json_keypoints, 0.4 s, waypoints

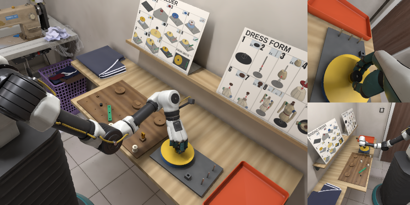R 429 -497 73, 0 0 -100, -58 -81 0, 21, tips 12 30 123, 25 67 126, 6 67 125, -10 43 56, -22 42 51. Base. Camera -245 -697 919, 67 34 -66, 51 -86 8
{"arm": {"points": [429.3, -496.6, 193.0, 440.9, -480.1, 73.0, 417.0, -513.5, 73.1], "thumb": [12.3, 30.5, 123.5], "index": [24.9, 66.6, 125.5], "middle": [5.8, 66.7, 124.6], "ring": [-9.9, 42.8, 55.6], "little": [-22.2, 42.0, 50.8]}, "base": [0.0, 0.0, 0.000]}

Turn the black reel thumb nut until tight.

{"arm": {"points": [430.2, -497.6, 192.9, 444.3, -477.4, 72.9, 415.1, -517.3, 72.9], "thumb": [10.6, 25.6, 123.5], "index": [25.4, 71.0, 125.6], "middle": [5.9, 72.8, 124.8], "ring": [-10.0, 42.2, 55.8], "little": [-21.6, 42.2, 51.5]}, "base": [0.1, -0.2, 0.000]}
